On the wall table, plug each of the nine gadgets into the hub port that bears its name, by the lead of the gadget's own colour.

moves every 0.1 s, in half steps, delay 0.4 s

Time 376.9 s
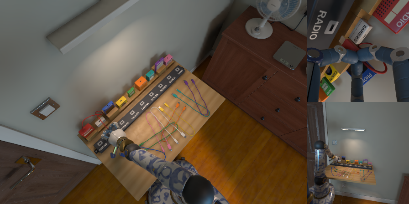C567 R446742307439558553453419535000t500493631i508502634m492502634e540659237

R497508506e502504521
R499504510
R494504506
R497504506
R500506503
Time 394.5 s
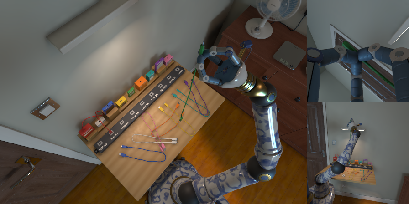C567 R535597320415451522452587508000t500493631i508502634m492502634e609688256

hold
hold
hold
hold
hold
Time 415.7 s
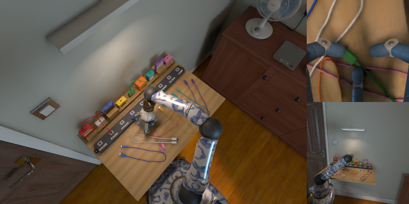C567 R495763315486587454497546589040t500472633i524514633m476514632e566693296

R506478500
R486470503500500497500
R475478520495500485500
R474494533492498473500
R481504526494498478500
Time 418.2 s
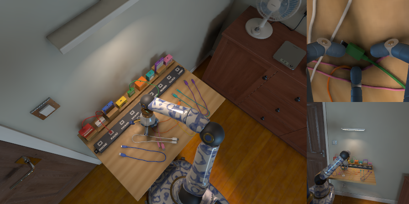C567 R498765318498597474510526596039t500472633i524514633m477511632e563684289

R500492514459498505500m500497499
R502498504482498502500m500497499
hold
hold
R498490496506488506500t500503500i497498500m503498500
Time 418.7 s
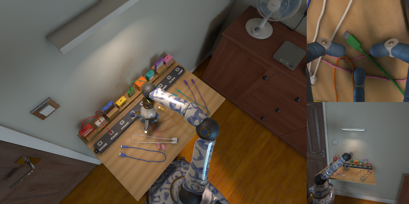C567 R498759320495587452509549587041t500472633i524514633m476516633e562692296

R496478490513472515500t500503499i496498498m504497498e514488488
R494476486523448525500t500509496i488493493m512492493e521484484
R494484486530428529500t500500499i499499499m501499499e525482480
R494486483536416529500t500506497i491494495m509495495e526482478
R495488485536412526500t500498503i504502504m496503504e528486480
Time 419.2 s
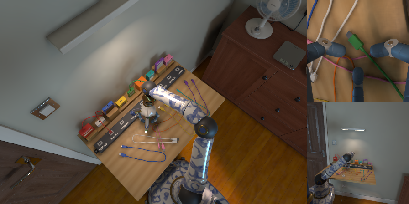C567 R498756319495589454498546589036t500474633i522513633m477513633e562691296

R494492486534410519500t500502500i497498500m504498500e524490484
R493498485533412515500t500497503i505503504m495503504e522494488
R494504486530418509500t500498501e520498491
R497508489526432505500e515502495
R497516492518452501500e510506501
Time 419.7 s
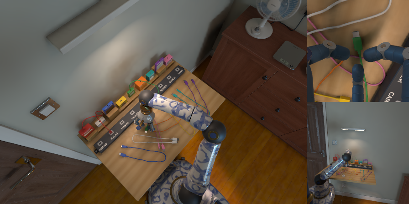C567 R496753316498598480429513569025t500478632i517510631m483510631e569687291

R498520496511472500500i501501500
R499514499
R500504500500498500500
hold
hold
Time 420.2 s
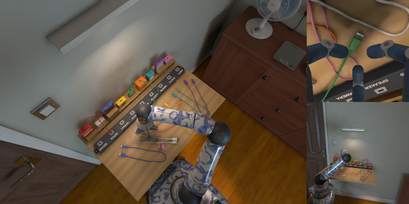C567 R495757314500600500403500523031t500476633i520512633m480512633e573688290

R500518500t500504500i498499500m503498500
R500534500t500506500i496497500m504497500
R500536500m504497500
R499530499t500504500i496497500m505497500
R499522499t500503500i496498500m505497500
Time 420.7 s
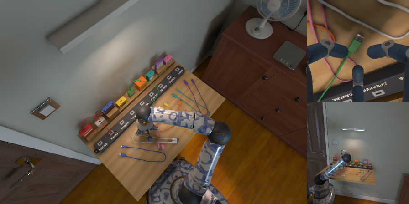C567 R495759314500600500402500522031t500476633i520512633m480512633e573688290

R501514499t500503500i495498500m505498500
R503512500i495498500m500500499
R503512500i496498500
R503510500t500500503i500499500
R504510501
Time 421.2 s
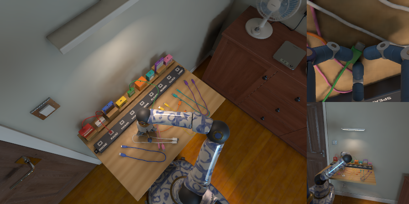C567 R495765314500600500402500522016t500485630i515508633m487509633e572690292

R504510501t500500504
Rt500500504m499498500
hold
R501508501t500500504
R503494500t500500504
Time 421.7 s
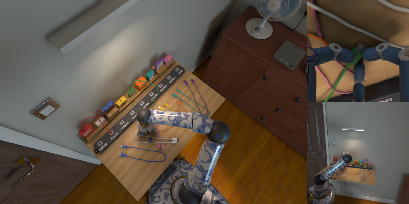C567 R496765313500600500402500522015t500487629i513510633m486511632e573690291

R504480496500498500500t500500504
R509468481500494500500t500502502e514492488
R512468467500488500500t500504501
R513490463500486500500t500504500
R512516464500488500500t500505500
R508526474t500501499i497498498m503498499
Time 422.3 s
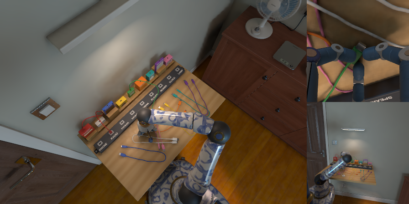C567 R496762313500600500402500521014t500489632i514508633m485509633e574688290

R505524486t500504496i491495494m508495495
Rt500502500i495498500m504498500
Ri497499501m503498501
R500500500i498499502m502499502
Ri496497500m503498501
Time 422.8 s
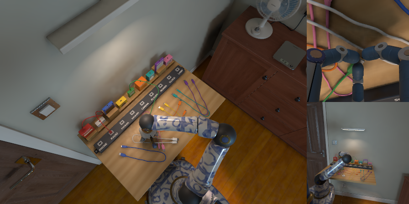C567 R499763304500600500401500512008t500494632i512507632m486508632e578688288

Rt500494500i501500500m501499500
Rt500488500i506503500m495503500
Rt500484501i511506499m490506500
Rt500482501i515508500m486508500
Rt500487499
Ri507504500m493504500
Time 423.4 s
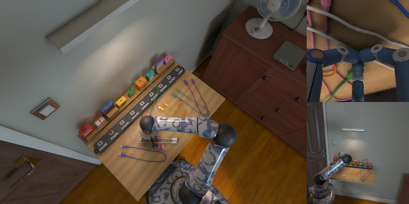C567 R499764304500600500401500512003t500493633i509505633m491505633e578688288

Rt500497499i503502500
hold
hold
hold
hold
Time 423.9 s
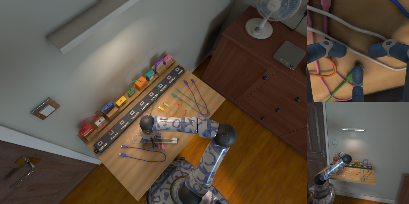C567 R499764304500600500401500512038t500472632i524513633m477513633e578688288

hold
R500496500
R499478501497504500500
R500460503494512500500
R502460507484540499500e494492494
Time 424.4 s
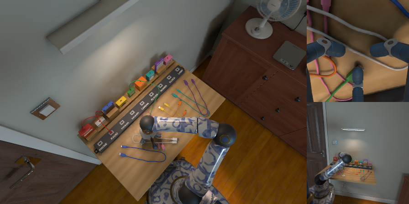C567 R499764304500600500401500512040t500472633i524514633m476514633e578688288

R502472510473568496500e490496499
R500482511466582492500e483496503
R500484511464584488500e480496506
R502488513466582484500e478498509
R503494517466580478500e475502512
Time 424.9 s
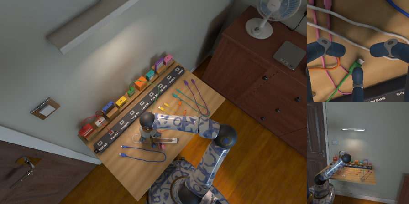C567 R499758305500600495403501525040t500472633i524514633m476514633e577686287

R503500520465578472500e471508519
R503504520465576470500e471512522
R503508517468568470500e472516523
R503512514471556472500
R500516511480538478500
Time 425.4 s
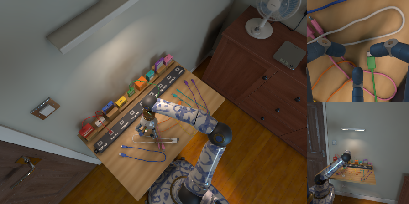C567 R500754308496593463454531583040t500472633i524514633m476514633e570687290

R502518510488520486500
R500514506496508496500
hold
hold
R500498500501500499500
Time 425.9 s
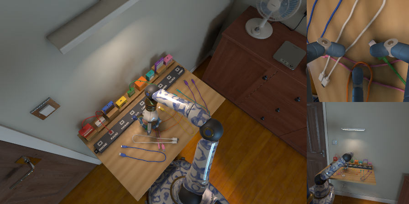C567 R500757311494582444507557582040t500472633i524514633m476514633e565691295

hold
hold
R497474494511494500500
R494448489524490501500
R490432479541484500500e497428431
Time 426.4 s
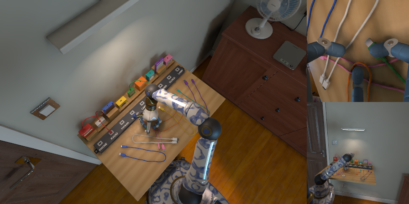C567 R500758312493582443510557581040t500472633i524514633m476514633e565691295

R488434478549480497500e495422415
R487444479541482498500e491438428
R490456485523490499500
R496476493
R499492499501500499500
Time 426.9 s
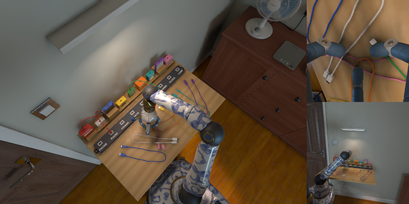C567 R499748309498592462502538592040t500472633i524514633m476514633e564677282

hold
R500500500
R501500501499500501500
R500502517494506503500
R502508535487514505500
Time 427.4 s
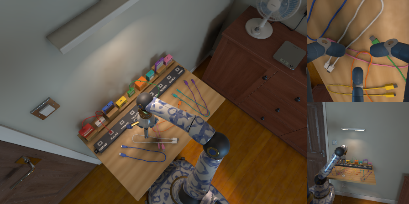C567 R497740307501597476497524597040t500472633i524514633m476514633e563672275

R505528549473528505500
R505546555462542508500
R504556551461544507500e513574573
R505554541463536504500
R503546525476522502500
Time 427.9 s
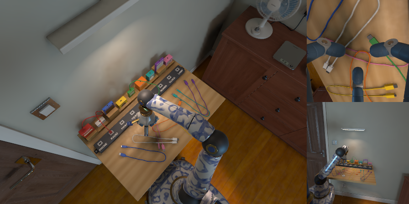C567 R497741312497595470503530595040t500472633i524514633m476514633e563678282

R500536514489512500500
R502520504
hold
hold
hold
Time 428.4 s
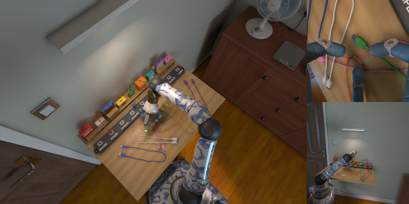C567 R498754322481582446528557577040t500472633i524514633m476514633e565692296

R494514483510486498500t500504500i497499500m503499500
R488528469517476497500t500506500i495498500m505497500
R489528473514480497500
R497522489t500504500i495497500m504497500
R501518499t500503500i496497500m505497500
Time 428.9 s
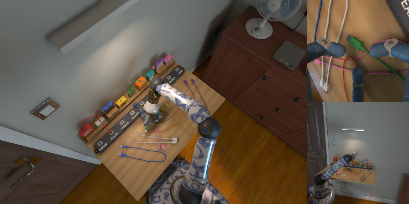C567 R498756322481582447528557577040t500472633i524514633m476514633e565692296

R500516500i496497500
R500514503t500503500i495497500m505497500
R500512503t500504500i495497500m505497500
R500510503t500504500i495497500m505498500
R499508501t500504500i495497500m505500501
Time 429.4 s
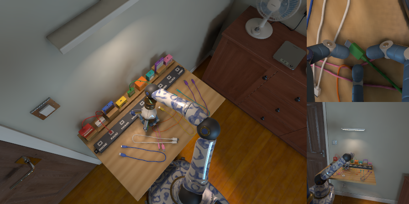C567 R497762317488587451520550584026t500478633i518511633m482510633e563691295

R499508501t500504500i495498500m501503501
R499508501t500505500i494498499e504510507
R500508503t500505500i498501499
R500510503t500502498i495499497m505503499
R500510503t500503498i493498496m508501498
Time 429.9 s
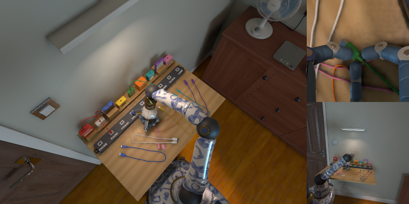C567 R497765318488587452520550584014t500484633i513506634m486504632e563692296

Ri493498496
hold
R499506501
R499498501
R499486501
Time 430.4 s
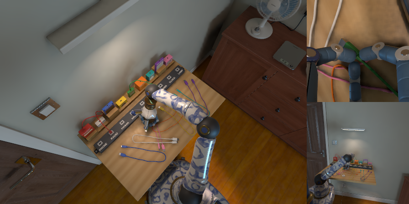C567 R497765319488587452520550584009t500488631i511504632m485502631e564693297

R500472500
R500462500t500501500i496499498m505499498
R500456500t500502499i495498498
R500456500i494498497m505498497
R500470500t500503498i493497496m506498496
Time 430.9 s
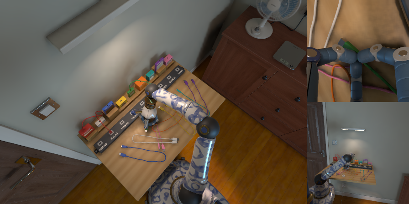C567 R497764319488587451520550584004t500490631i508503631m489504631e563692296

Rt500503498i492497495m507497495
Rt500504498i492496494m508497495
Ri491496494m509497495
R501496501501500501500t500504498i491496493m510496494
R502480510511500505500t500505497i490495492m511496493e514488486
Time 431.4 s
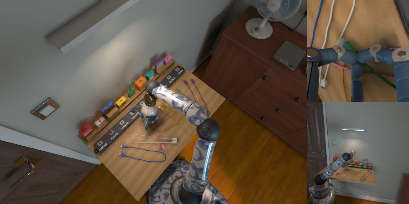C567 R497754319488587452520550584002t500491630i507503631m490504631e562688294

R505462521527498512500t500506497i489495492e525470465
R511452538553494523500i488494491m512495492e544446434
R515452553574488529500t500507496i487494490m513495491e560436408
R518460562584480531500i486493489m514494489e564444401
R514470566585474526500t500508495i485492488e562460409
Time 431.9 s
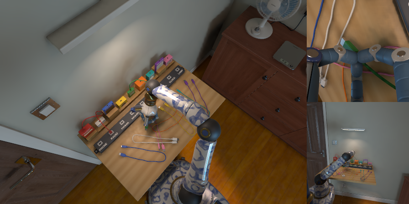C567 R497752321486589456518546587001t500492630i507503632m491503632e565686290

R514476569585468521500m515493488e558478428
R516478573585462515500t500509494i484492487m516493487e557496446
R516482582582456507500t500510493i483491485m517492486e553516476
R513488587575452500500
R509496589559456496500t500511492i482490484m518492485
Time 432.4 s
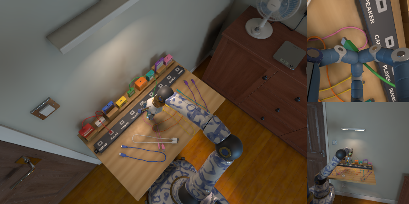C567 R501742337466593516498483598001t500493631i507503632m491503632e580674269

R508506585545464493500i481490483m519491484
R501518565527478495500
R497524541514490497500t500512491i480489481m520490482
R496518518
Rt500514490i479488480m521490480
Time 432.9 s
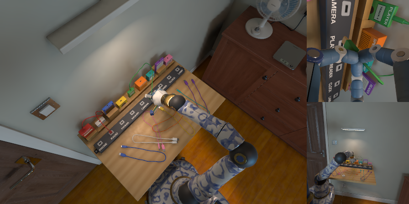C567 R504738360450570551465430562000t500493631i507503633m491503633e591683272

R501502501500500500500t500514489i478488479m522490479
hold
Rt500515488i477487477m523489477
R500502497499500499500i476487476
R500514492497504486500t500516487i476486475m524488476
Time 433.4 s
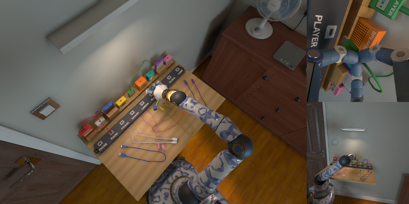C567 R503742367447566553459425552000t500493631i507504633m491503633e592686276

R501526487494508475500
R500526492495506479500t500517486i475486473m525487474
R501520499t500517485i474485472m525487473
R502512504t500518485i474485471m526487472
R499508507
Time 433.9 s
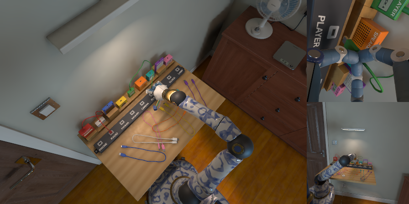C567 R504744367452570553455429554000t500493631i507504633m491503633e586682275

R500506508
R500506506
R500508503t500518484i473484470m526486470
R499510501
R499514499
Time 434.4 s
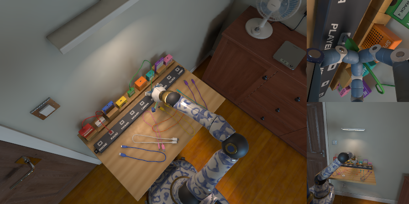C567 R504748367458574553452433556000t500494631i507504633m491503634e584681277

R499516499m527486471
R499516499
R499516499
hold
hold
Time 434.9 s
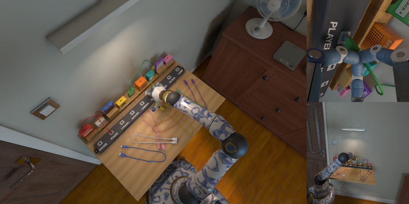C567 R504748367458573553452432556000t500495631i507505633m491504634e584681277

hold
Rm527485470
hold
hold
hold
hold
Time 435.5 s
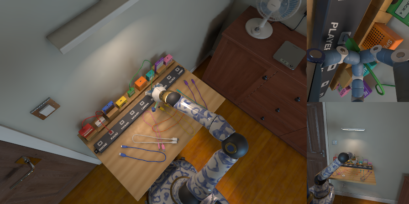C567 R504748367458573553452432556000t500495631i506506633m491505634e584681277

R499504499
R499494499
R499484501e506502500
R500476500e507500498
Re504500498
R500494500
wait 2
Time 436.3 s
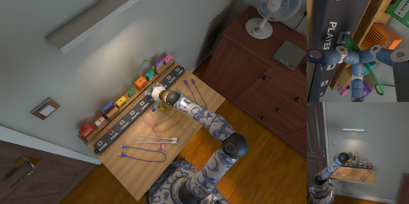C567 R504746367458574552452433556000t500495632i506505634m491504634e584681276

R501500496501496490500
R500500492502492483500
R498506493503494486500
R500512497
R500512503
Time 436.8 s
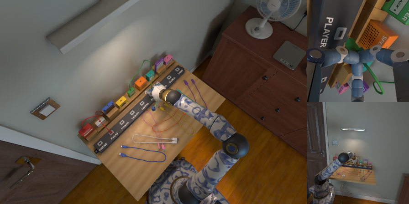C567 R504745367459575552450434556000t500495632i506505634m491504634e584681276

R502510507
R500506508
R499506507
R499506504
R500506500
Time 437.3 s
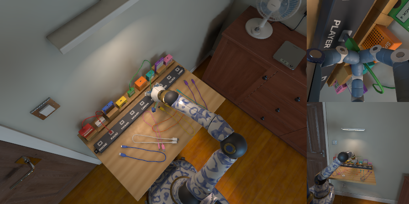C567 R504747367463577552444437554000t500495632i506505634m491504634e582680277

R500508497
R500510497
hold
hold
R500504500499500499500
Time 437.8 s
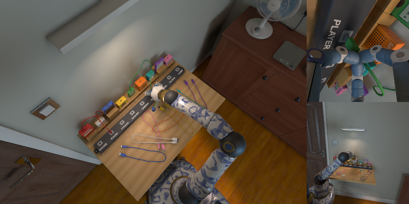C567 R504749367463577552444436553000t500495632i506505633m491504634e582681278

hold
hold
R499512501
R497518503
R497522503
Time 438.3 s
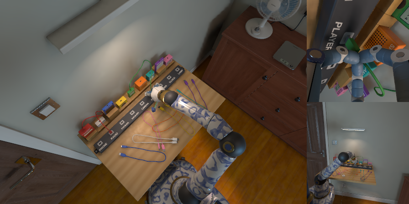C567 R504749367463577552444437554000t500495632i506505633m491504634e582681278

R500526503
R501520501
hold
hold
R500506503
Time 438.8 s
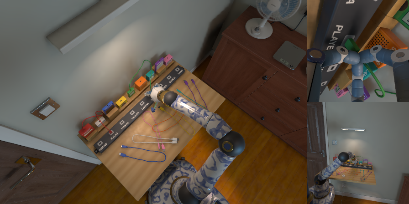C567 R504751367463577552444436553000t500495631i506505633m491505634e581681278

R500496500
R500494500e507506501
Rt500518484e506506503
Ri473483469
hold
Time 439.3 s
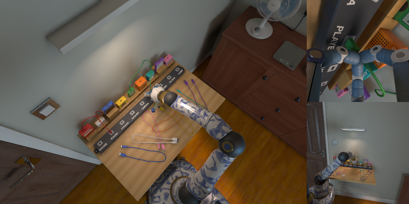C567 R504751367463577552444437554000t500495632i506505634m491504634e581681278

Ri473484470
R500498500t500510490i482489480m519491479
R500500500t500493498i501500493m500501492
Rt500481501i516509498m486509498
R503498497t500478503i519511500m483512499
R512484479i519511502m482513502
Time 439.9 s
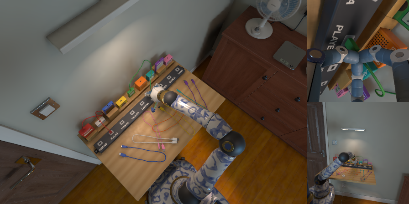C567 R504750367463577552444437554000t500494632i506504634m491504635e582681278

R523472456498498496500t500492501i509505501m492506501
R534470424497494477500t500498499m498501500
R539474402492488456500t500500499i499500501m501499501
R539484390486480442500e479458444
R539492390479476435500e472468462
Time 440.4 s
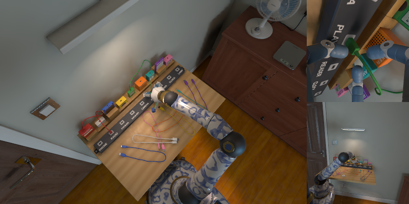C567 R505748365463577552444437554039t500472634i524514632m476514632e584679274

R537502394474474434500e460474478
R534506395469472431500e450476488
R534510395465472433500e446482501
R534516395459472436500
R534522395456474442500
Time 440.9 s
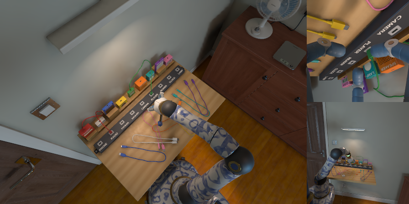C567 R516744339493592539417473548040t500472633i524514633m475514633e578669260

R533530396455476446500
R529536406458480454500
R525540422464484465500e477514542
R519542446475490479500e488518541
R512538470487496488500
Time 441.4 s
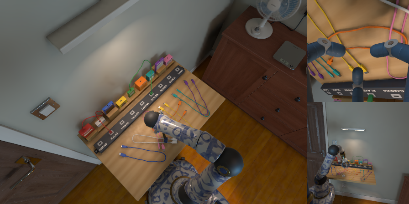C567 R526748310538592512409534524040t500472633i524514633m476514633e566666261

R504522487
hold
hold
R500500500
R501502499497498503500
